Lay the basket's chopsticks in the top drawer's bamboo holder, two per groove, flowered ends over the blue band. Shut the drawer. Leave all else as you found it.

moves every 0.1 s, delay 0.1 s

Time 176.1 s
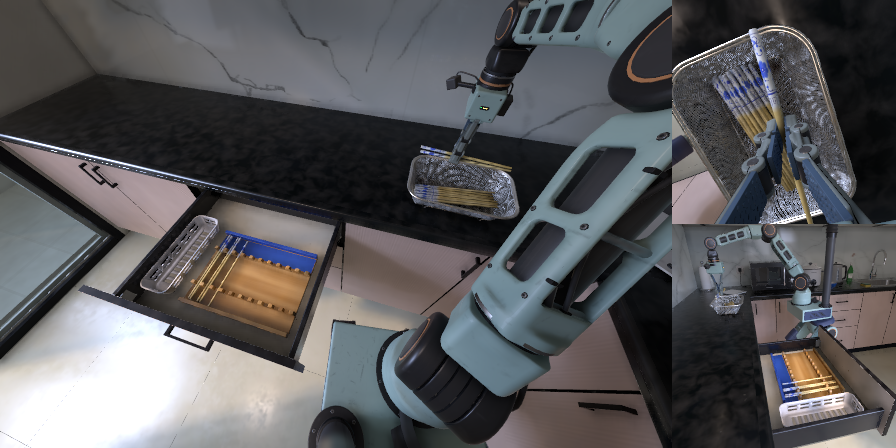C554 R577599379501600499548500588006e564511294

R435502488500518501500
R435503487500518501500
R435504486500518501500
R436505484499518501500
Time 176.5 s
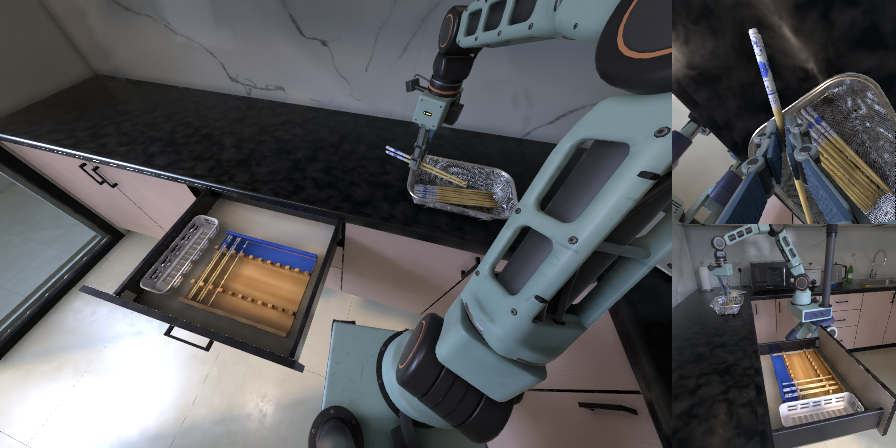C554 R549600374500600500569500572006e552506289

R436506482499518501500
R438508480500518501500
R439509478500518500500
R439510477500518500500e485497496
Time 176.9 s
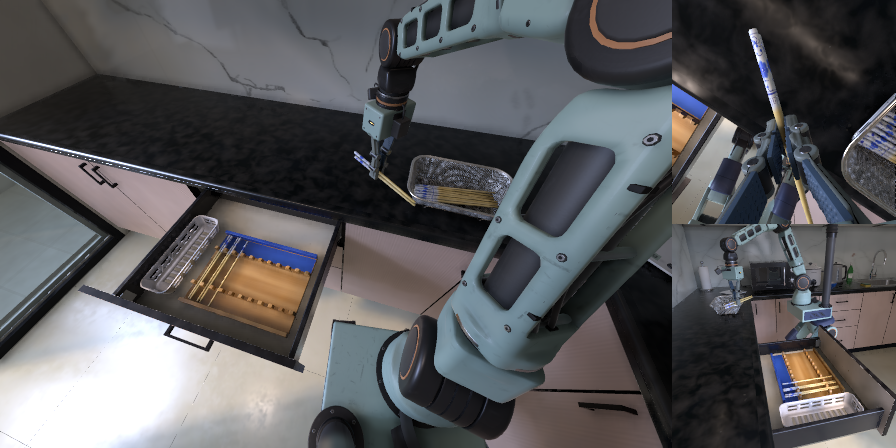C554 R521603366500600501586500551006e542503286

R440512476500518501500
R441513474500518501500
R442514473500517500500
R442515472500517500500
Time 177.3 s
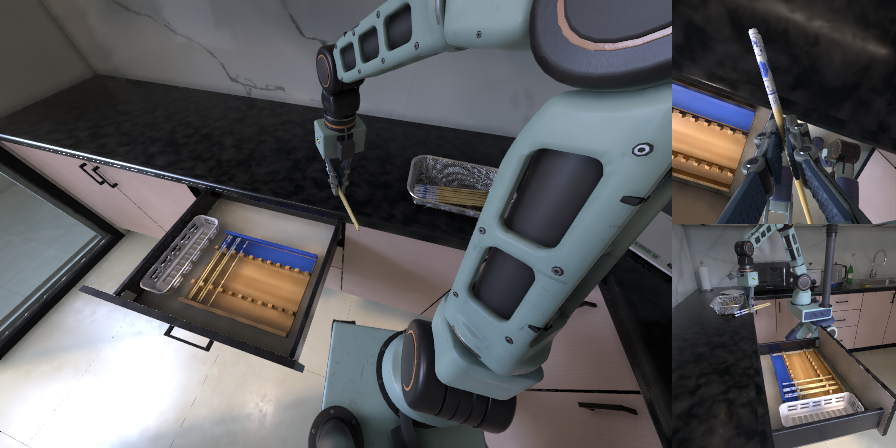C554 R495608356500600501596500526006e535503287

R443515472500517501500
R442515472500518501500
R442516472500518501500
R442519474500516500500
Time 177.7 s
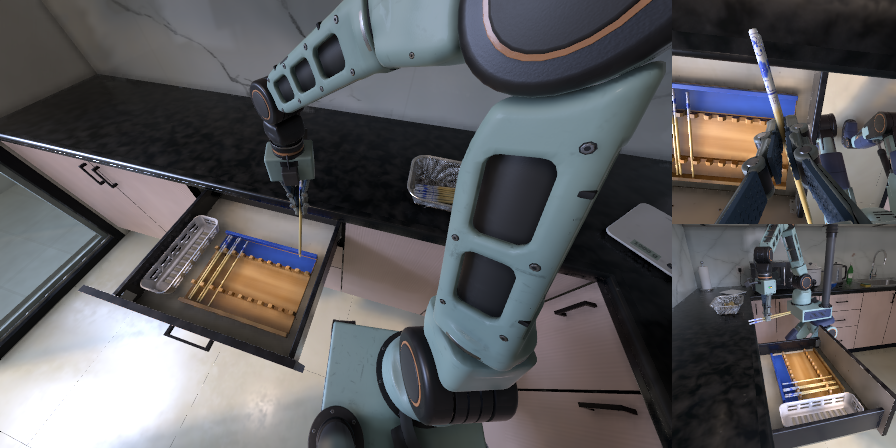C554 R469615344501600502600499501006e525505291

R443523476501515500500
R445529479501514501500
R447533482500512501500
R451540488500509501500
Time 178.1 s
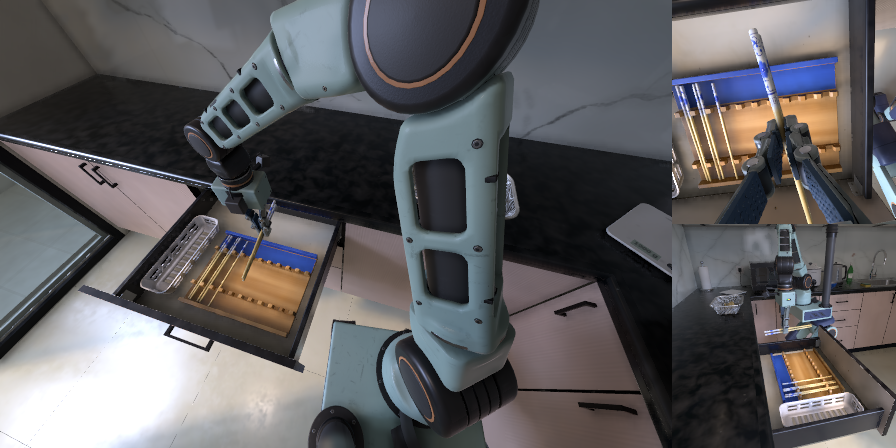C554 R445626334501600502598499479006e508514299

R456547494501506501500e461533521
R462552499
R466555503500501501500
R475549504
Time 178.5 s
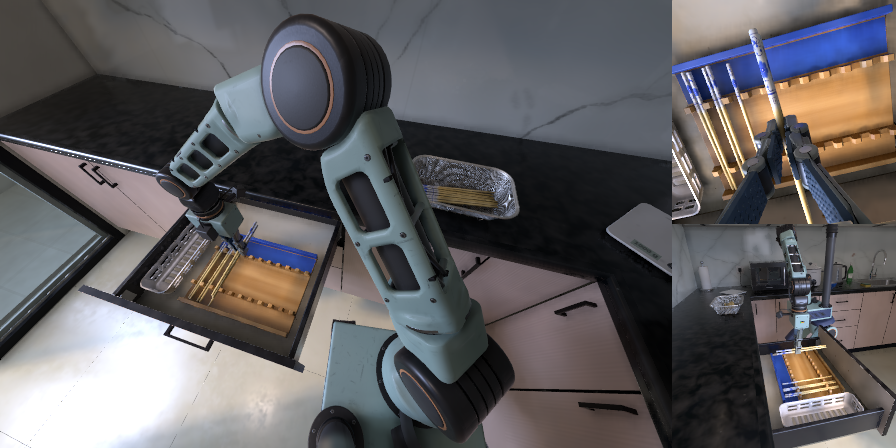C554 R426647331502600502596499472006e491530307

R483541504
R492533504
R497529503
R500522502
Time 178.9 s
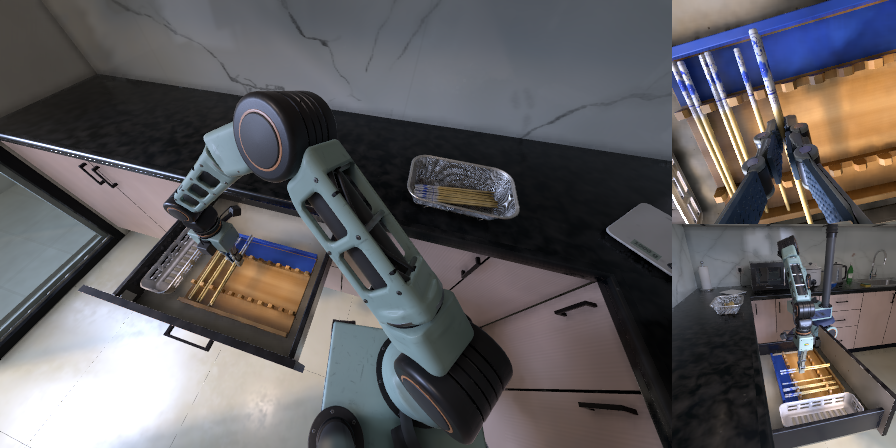C554 R420664333501600502596499472006e483540310

R501515501501500500512
R501507500
R501503500
hold
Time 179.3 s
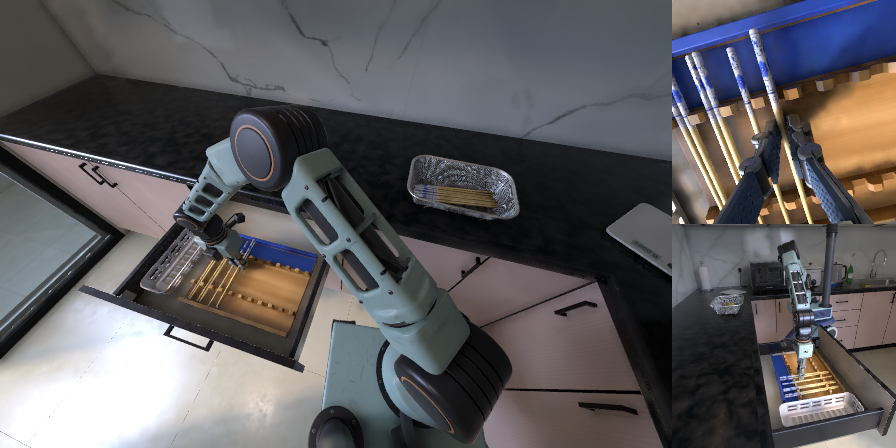C554 R420670333501600503596500472018e482542311

hold
R500499500
hold
hold
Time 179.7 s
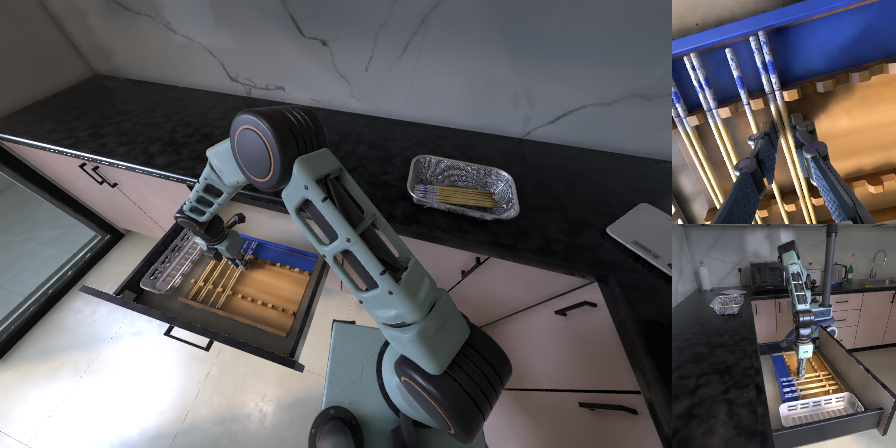C554 R420670333501600503596500472018e482542311

hold
hold
R501486500
R503470501500499500514
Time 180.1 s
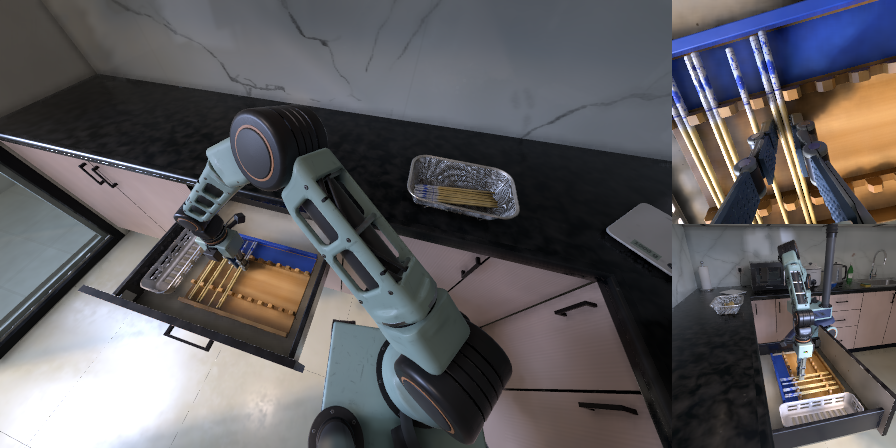C554 R420669333501600503596499472018e482541310

R514456503500495501500e526471498
R526451506499491501500
R534447508499489501500
R535446508499488501500
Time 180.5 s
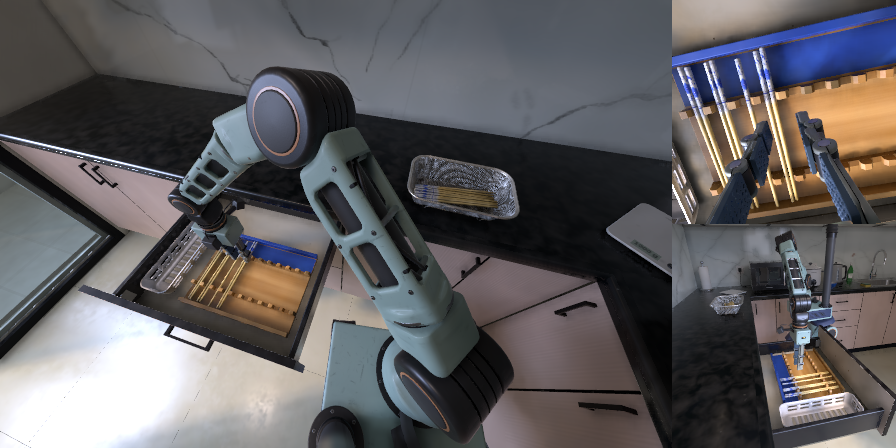C554 R427650335499600503598501481032e497526308

R538447510499488500500
R542450513499487500500
R547456516499486501500
R551462519499485501500
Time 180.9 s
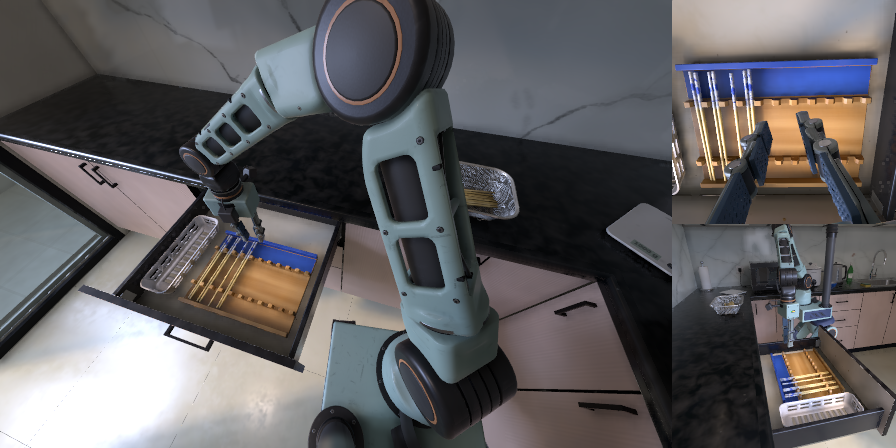C554 R445628339497600502600503500032e516513301

R554469522499484501500
R556474524499483501500e538488489
R557480526499484501500
R559485527499484501500
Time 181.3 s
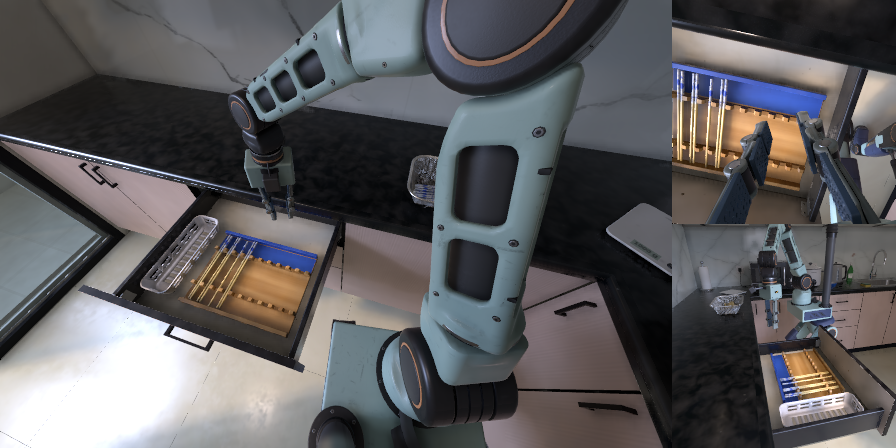C554 R469615349495600501597505524032e533507295

R560488527499484501500
R560490526499483500500
R561490525499483500500
R562491522499483501500
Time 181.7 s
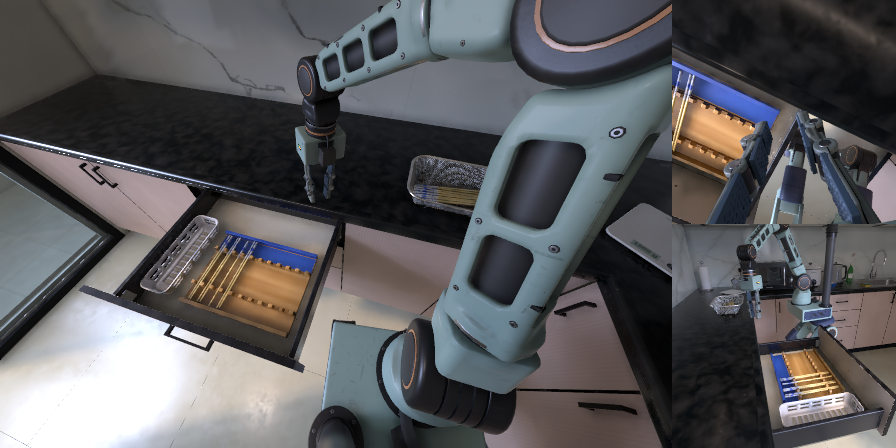C554 R495610360493600498588507546032e544506293

R563491519499482501500
R563490516499482500500
R563490514499482500500e526507501
R565490512499481500500e528508502
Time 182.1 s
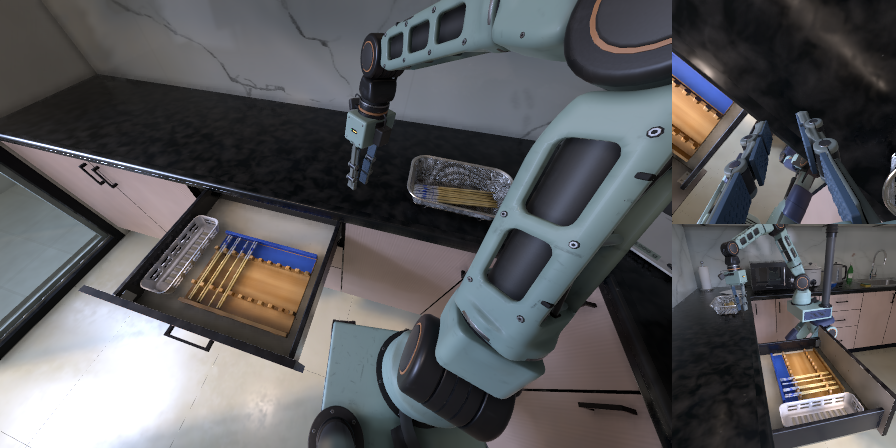C554 R522605368493600494573509567032e555508293

R566491509499481500500
R565490507499482500500
R565490506499482500500
R565492505498481500500
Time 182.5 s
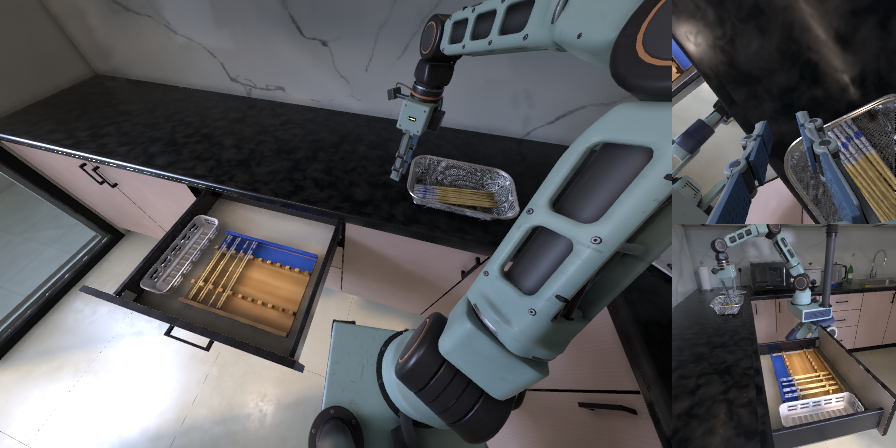C554 R551601371494599490552512585032e566512293

R565495505498482500500
R563499504499485500500
R558504503500488499500
R552509503500490499500e523517506
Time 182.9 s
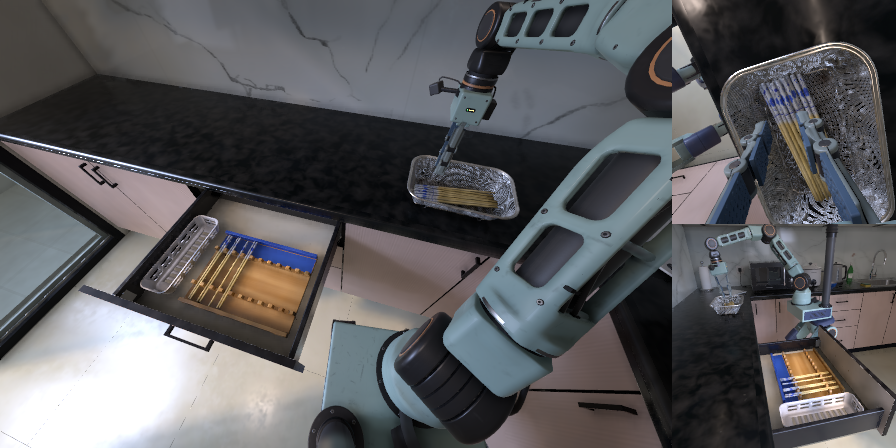C554 R579599373496599487530514594032e576518296

R548514503499492499500
R545517502499495500500
R537515501500496499500
R528512500501497499500
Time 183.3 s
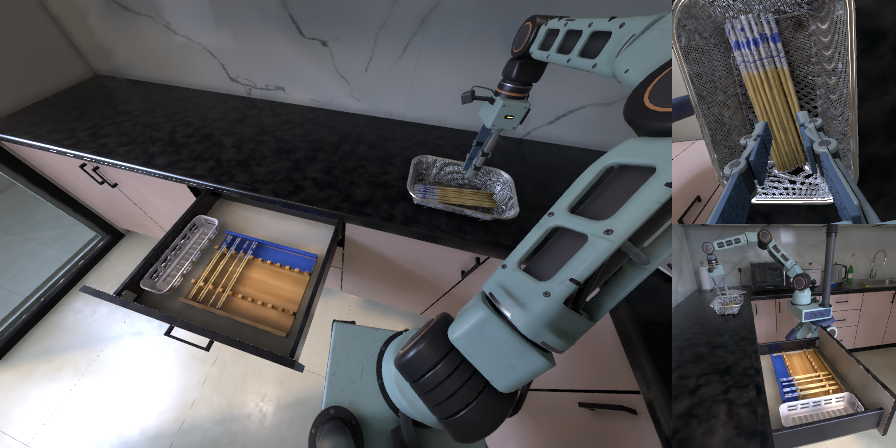C554 R599605373497599485520516597032e585526299

R514506500
R505502501
hold
R499500500
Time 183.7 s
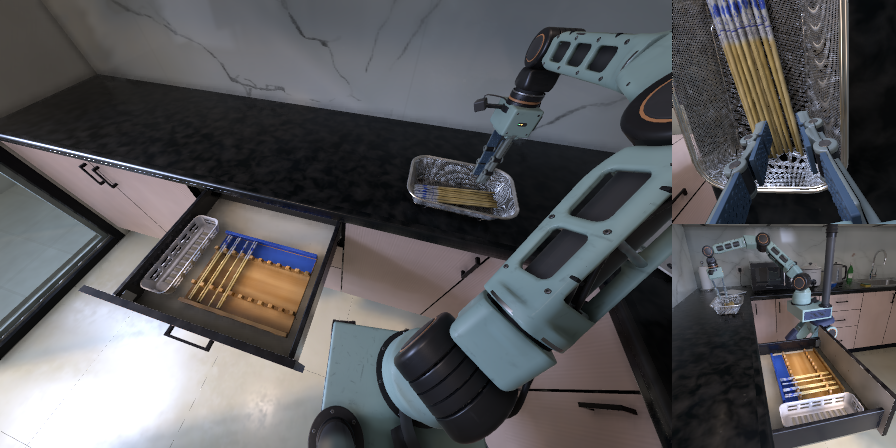C554 R605607373498599485518515597032e586527299

R499501500498500500481
R499507504492500501500
R498514509486500503500
R497520510483500503500
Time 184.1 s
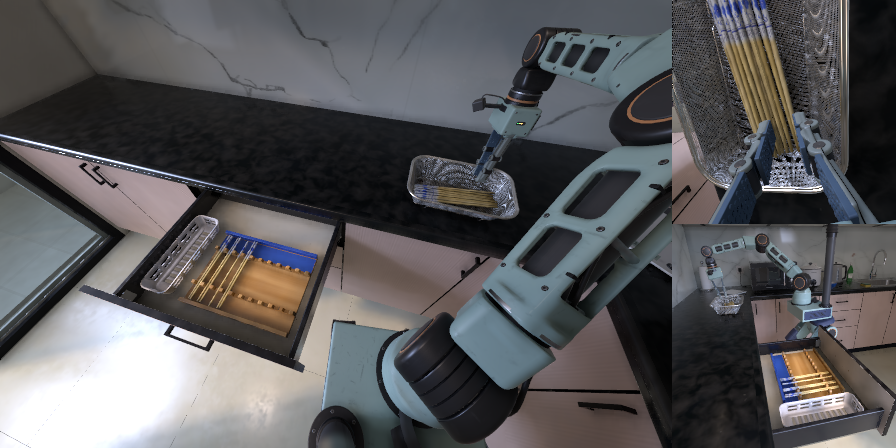C554 R605609375497597478517522596013e586535308

R496520507484500502500
R496519501489500501500
R498517496495500500500
R500513494498500500500
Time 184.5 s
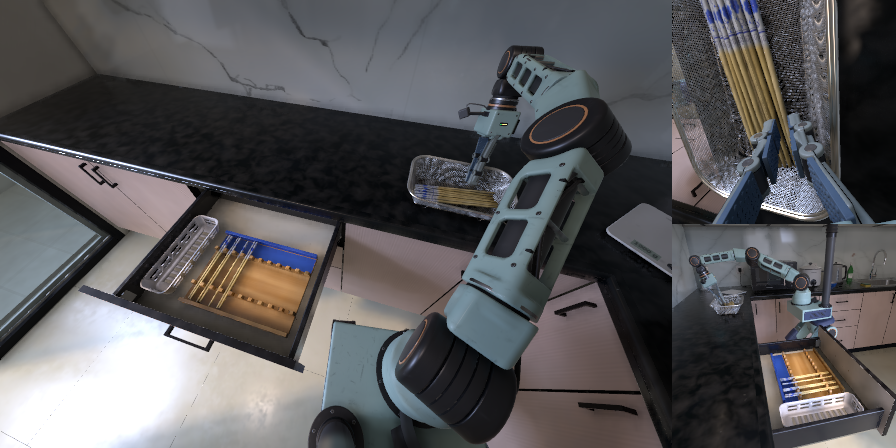C554 R603617376493591459517541590013e584549320

R499510496
R499509496
R500507496
R500504498
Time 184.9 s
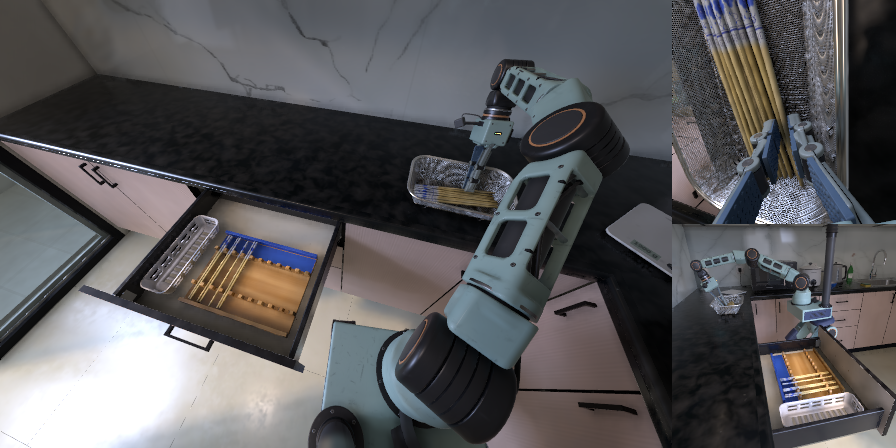C554 R603622374493591458517542589013e585549319

R499502500501500500487
hold
R500500500
hold
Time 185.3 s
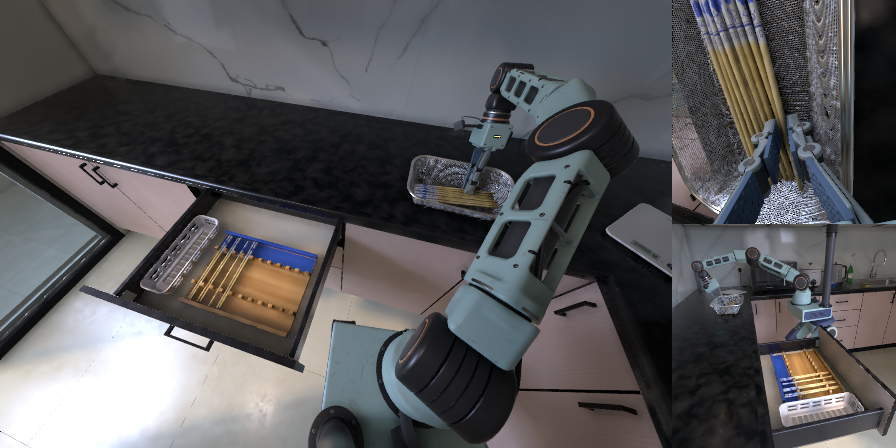C554 R603622374493591459517541590006e585548319

hold
hold
R500499501
R501487503
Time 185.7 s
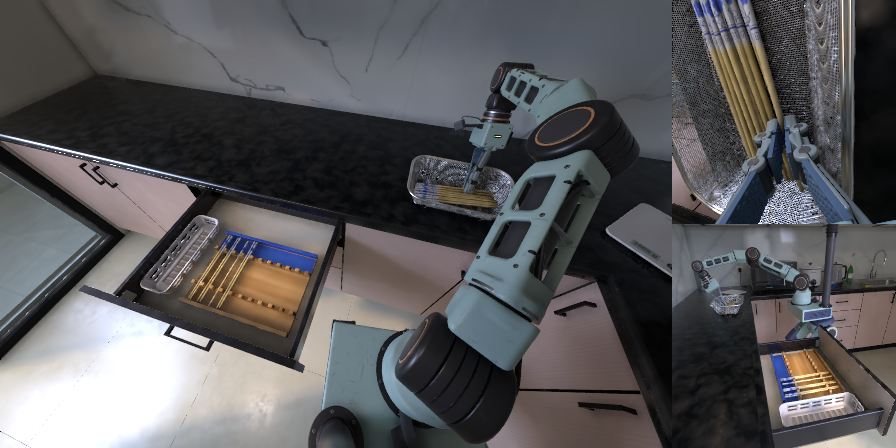C554 R603622374493591459517541590005e585548319

R501473506
R502465509504500499500
R504463511509500498500
R506465513516500497500
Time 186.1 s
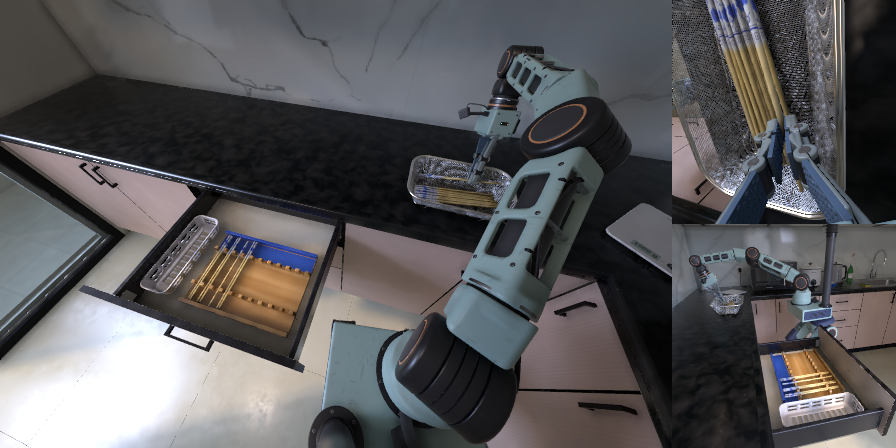C554 R604611377494593463517537591005e583544318

R507470514522500497500e508459461
R506478512523500497500e509460455
R505485510520500497500
R503492506512500498500
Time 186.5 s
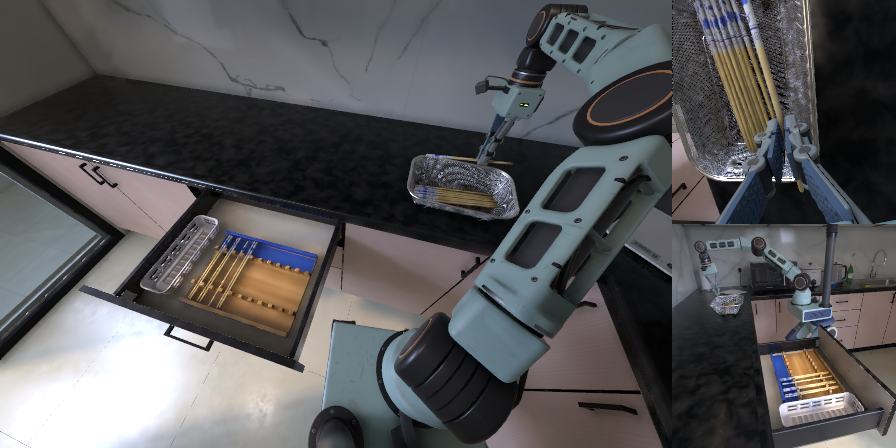C554 R607599383500600495518505598005e585528302

hold
hold
hold
R486500497500504500500
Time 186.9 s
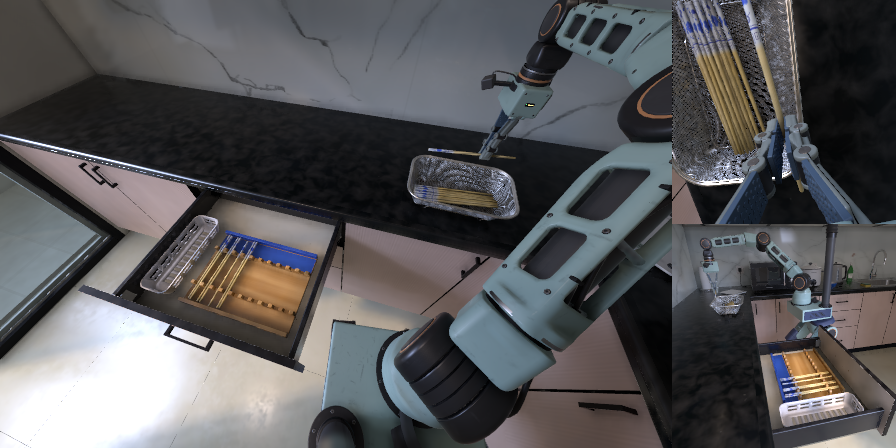C554 R607598384500600499518501598005e585527299

R469501494500508500500
R453500490500512499500
R442500487500515500500
R436500486499516501500
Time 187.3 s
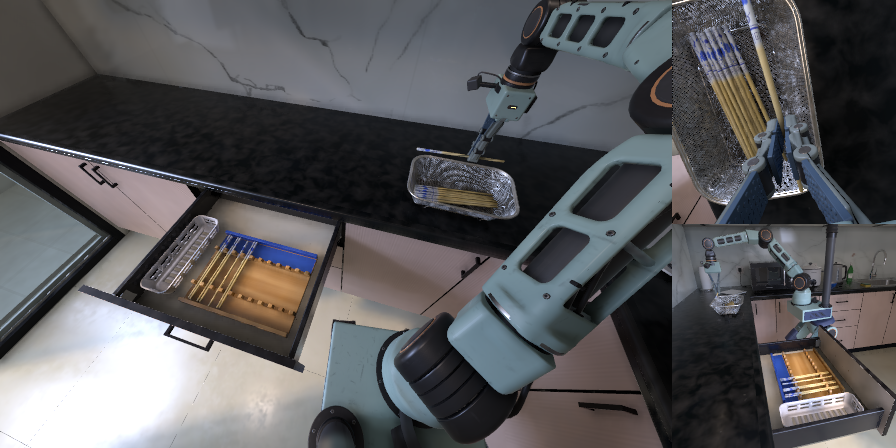C554 R592598381501600499531500595005e577517294

R434500486499516501500
R435500487500517501500e474483490
R435500486500517501500
R436501486499517501500
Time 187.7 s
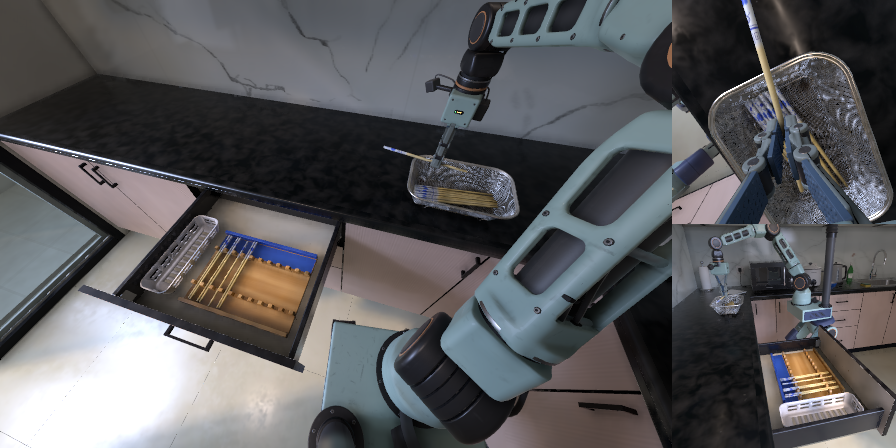C554 R563599375501600500554500584005e564509289

R437502485499517501500
R436504483500517500500
R436505481500517500500
R438506480500516501500
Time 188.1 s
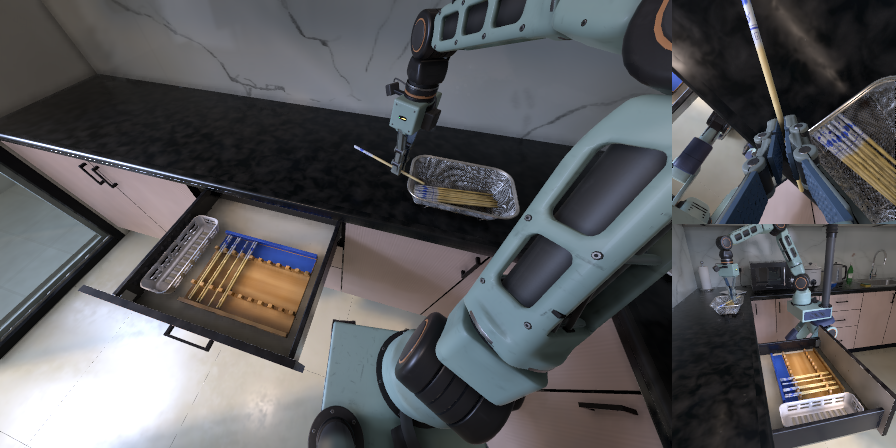C554 R535600368501600500573500568005e552504286

R438507479500516501500
R439508477500517501500
R440509476500517501500
R440511474499517501500e485500503
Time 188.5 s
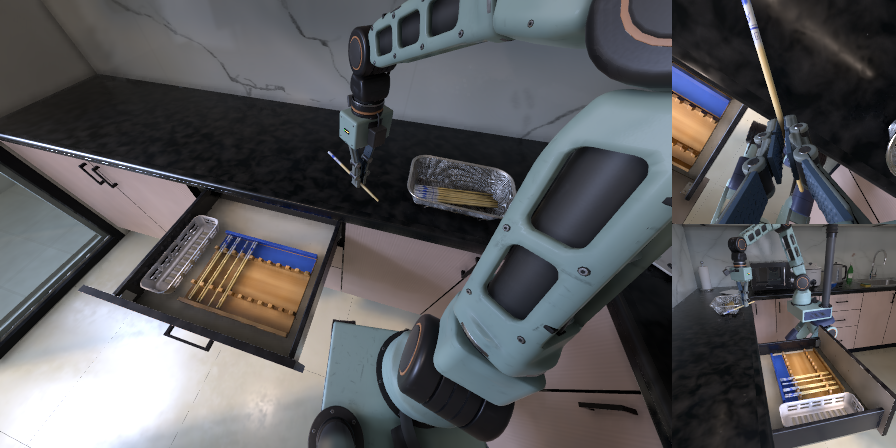C554 R509603359500600500588500548005e542502285

R441512473500516500500e486501507
R443514472500516500500
R442514470500517501500
R443514471500517501500
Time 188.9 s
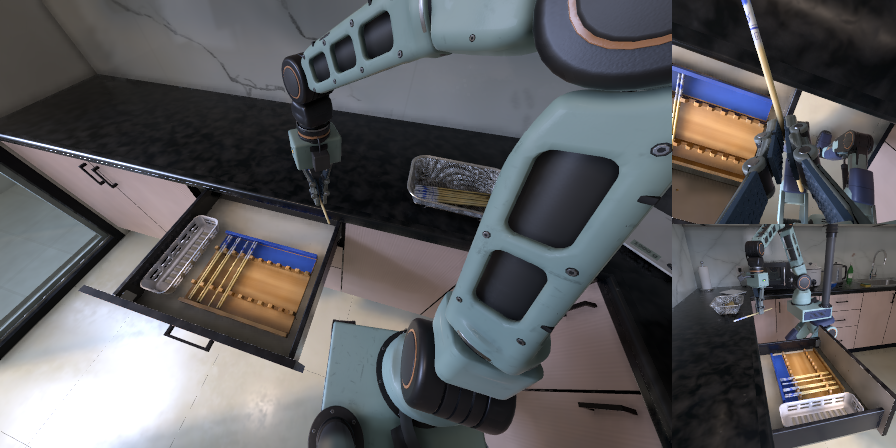C554 R483609347501600500597499525005e535504288

R443513471500516501500
R443514471500516500500
R443515471500516500500
R443517472500516501500
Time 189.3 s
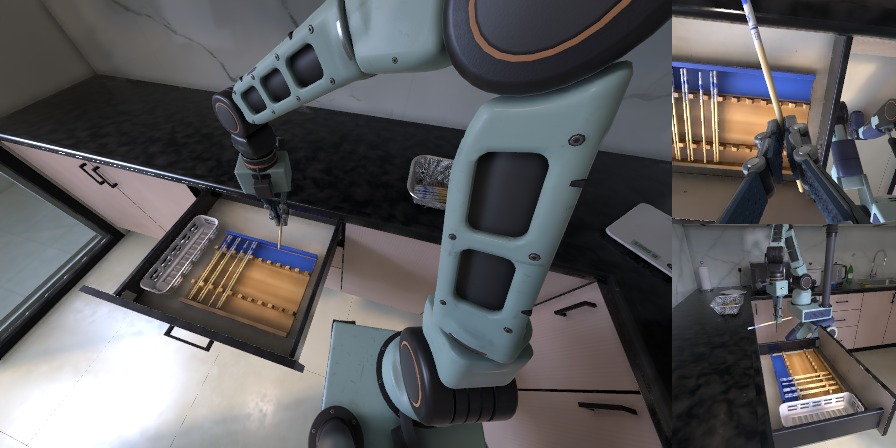C554 R458615335501600500600499501005e522507294

R443520474500515501500
R444525477500513501500
R446530480500512501500e457526515
R449537486501510501500e457531515
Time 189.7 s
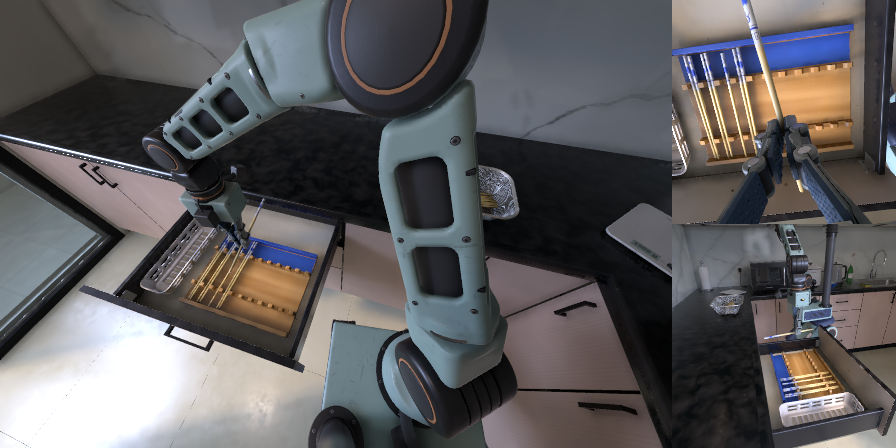C554 R430627323501600500597499478005e504517301

R454544492501507501500
R459551497
R465553502
R473548504
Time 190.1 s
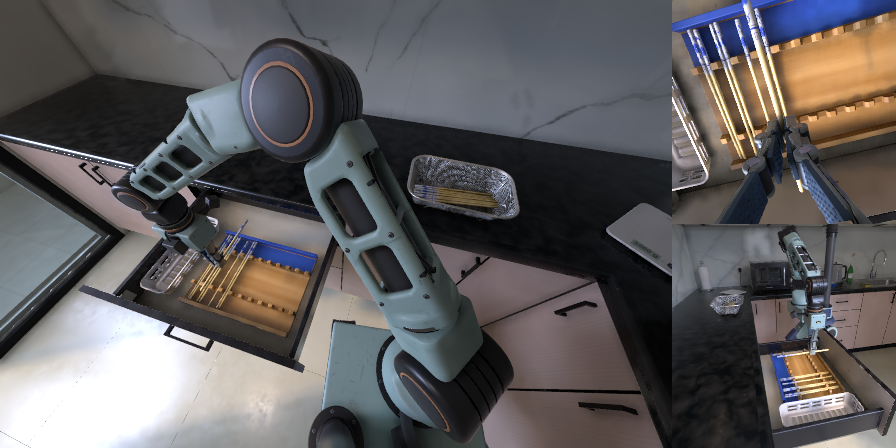C554 R414645321502600500596499472005e485533306

R482541503
R491533502
R497528503
R500522502
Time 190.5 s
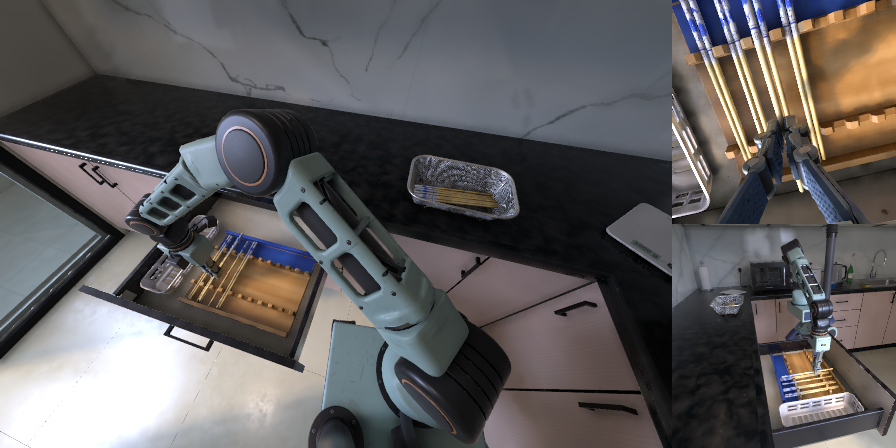C554 R406662321501600500596500472005e478544308

R501515501500500500512
R500507500
hold
hold
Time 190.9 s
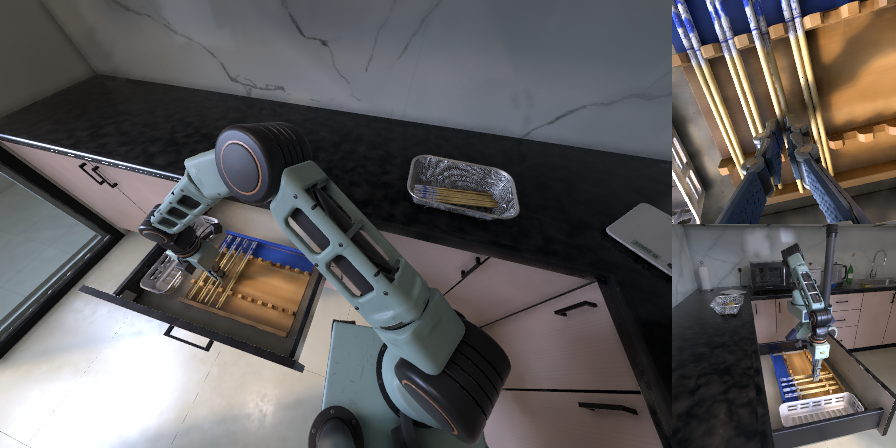C554 R406667322500600500596500472017e476546308

hold
hold
hold
R501486501e506493502
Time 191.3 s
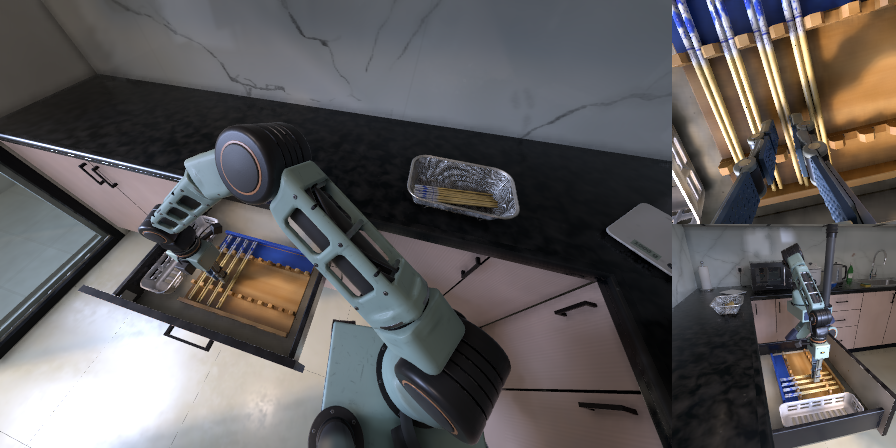C554 R406667322500600501596500472018e476546309

R503471501500499500540
R514458504500495500540
R526454506500491500540
R533449510500489501540
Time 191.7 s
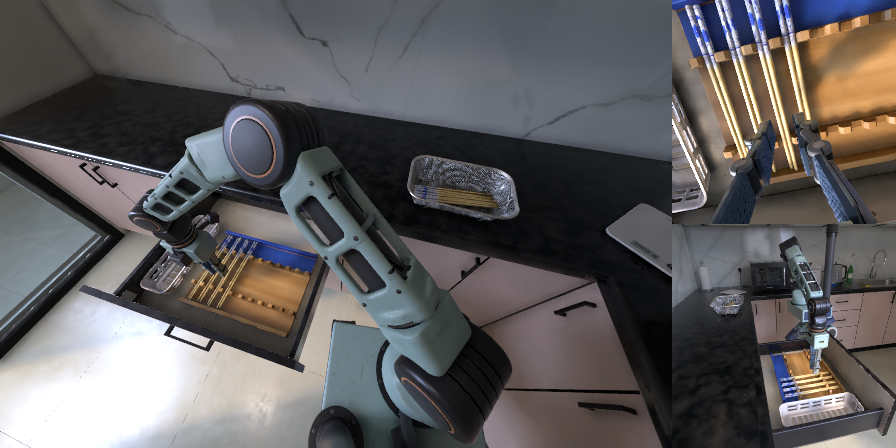C554 R412651323500600501598500479035e486535308

R535448511499488500539
R538450512499487500500e545469497
R542452514499486500500e547471495
R547457518499485500500e546473493
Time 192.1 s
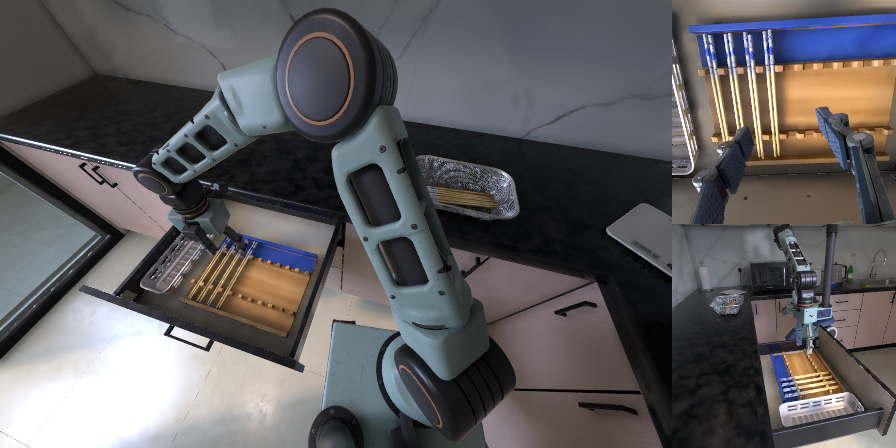C554 R429629328498600501600502498074e505520306

R548464521499485500500e544477491
R551471524499484500500e542482490
R554475527499484500500e540485490
R555480529499484500500e538489491
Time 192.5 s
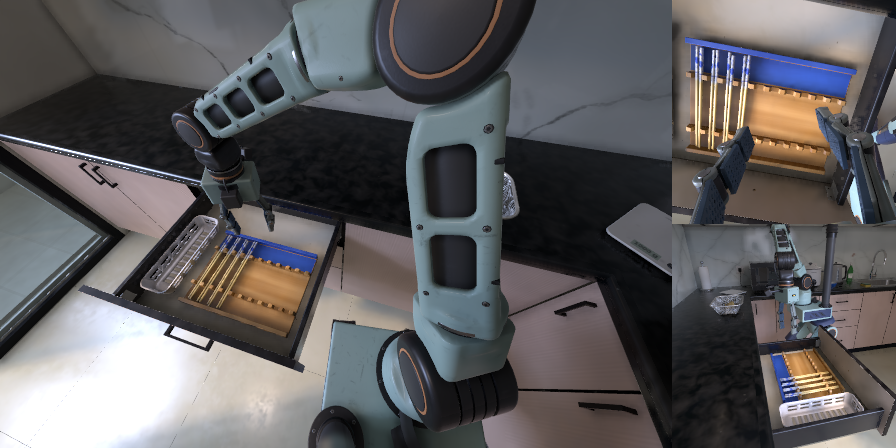C554 R451616338497600500598503521074e524511301

R555485529499483500500e535492492
R556488529499483500500e532494493
R558489528500483500500e531495493
R559490526500482500500e530497492
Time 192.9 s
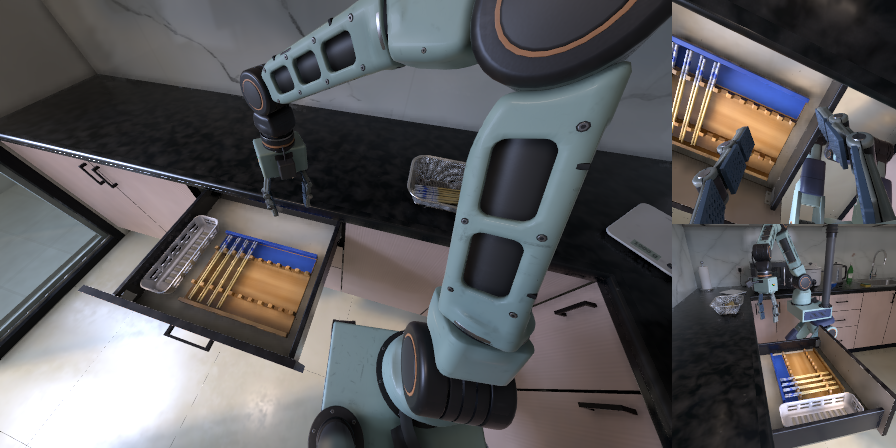C554 R476610350497600498589504545074e539508297

R559490523500482500500
R560490521499482500500
R561490518499482500500
R561491516499482500500
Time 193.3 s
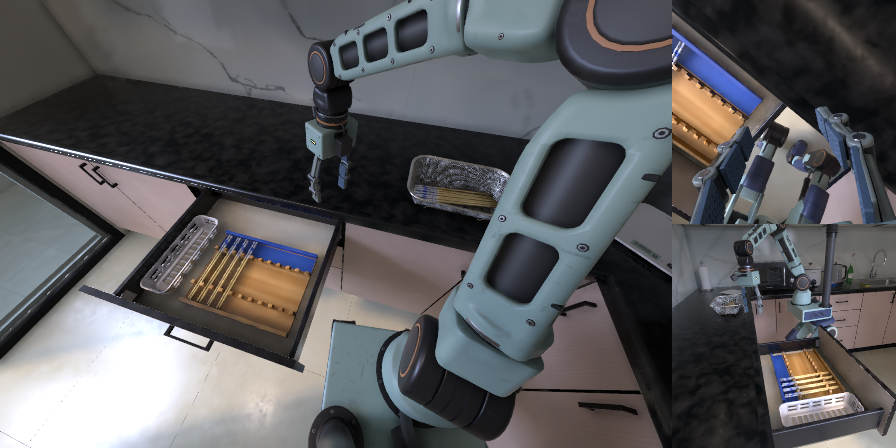C554 R506605360496600496572505570074e551507293

R562491513500482500500
R562491511500482500500e526503491
R563490509500481500500
R563491508499481500500
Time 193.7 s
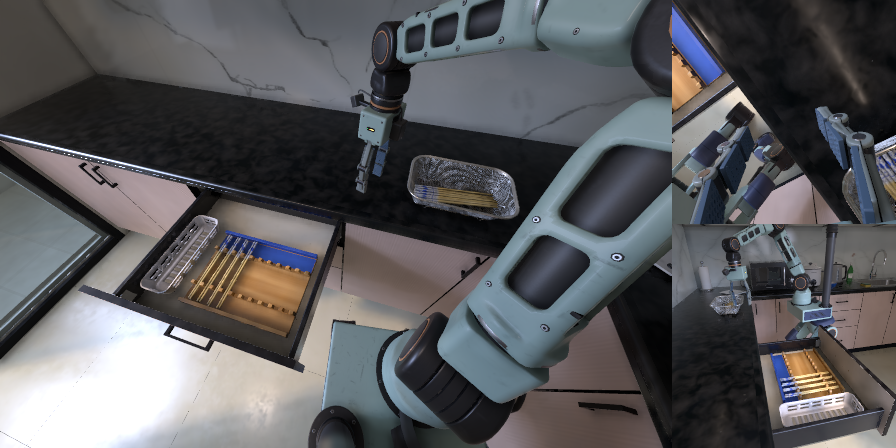C554 R533601364497600495550506587074e562508288

R563491508499482500500
R562495508499484499500
R561500507500485499500
R555506506500488500500e525512500
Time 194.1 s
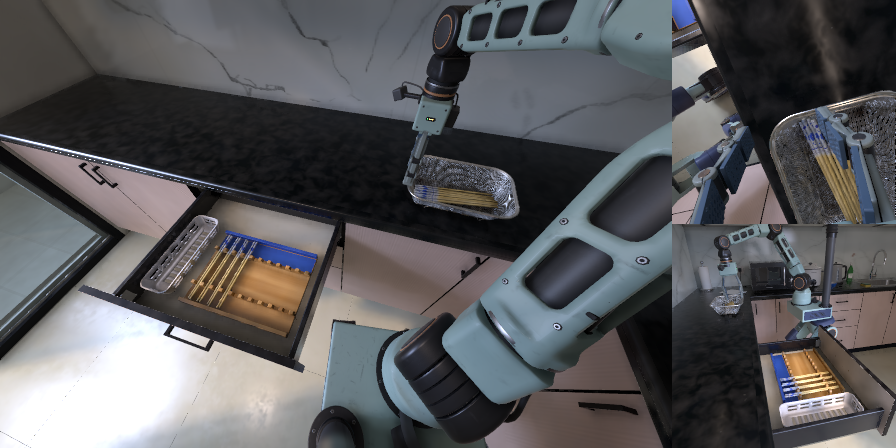C554 R557599367498600493530507595074e572511287

R549509504500491500500e524513502
R546513504500493499500e521513503
R543516504500495499500
R536515503500497499500
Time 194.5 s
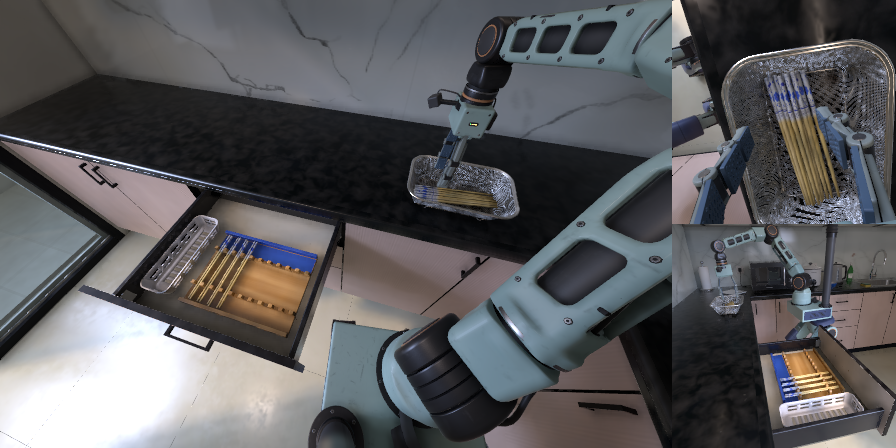C554 R578604368498600492519508598074e582518288

R526511502500497499500
R513506501
hold
hold
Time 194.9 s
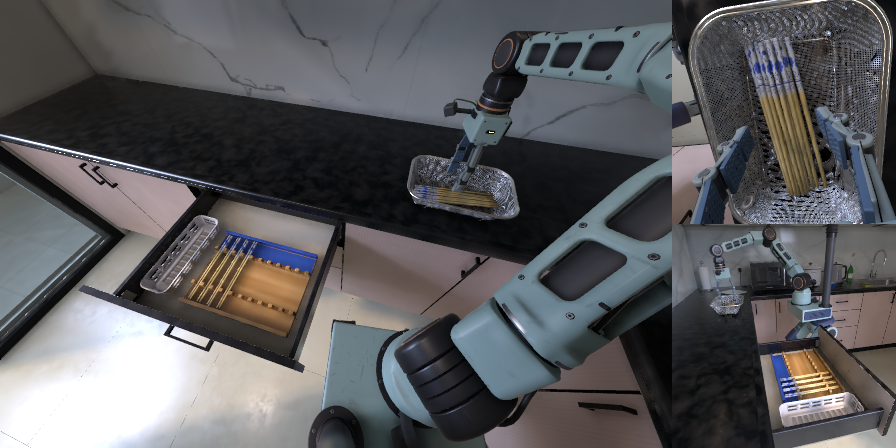C554 R585608369499600492517508598074e585520289

R500499500
hold
hold
R500510503497500501488
R500521505494500501500
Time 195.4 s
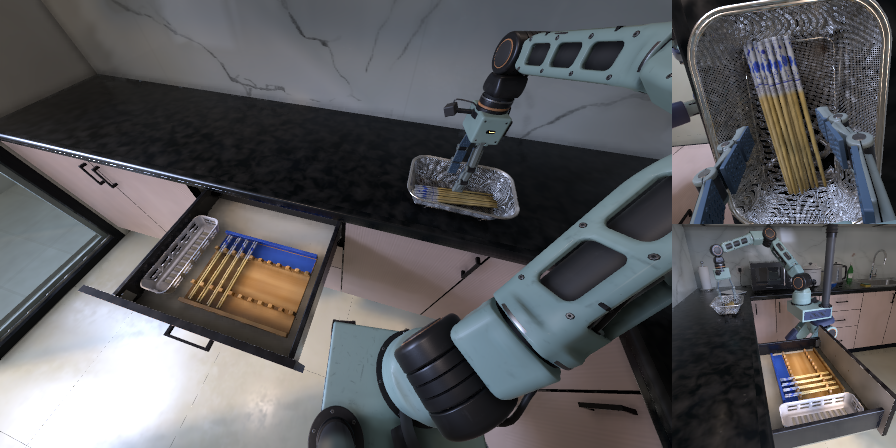C554 R585608369499600491517509598074e586521291

R500524504495500501500
R500519500498500500500
R501515497499500500500
R500514498
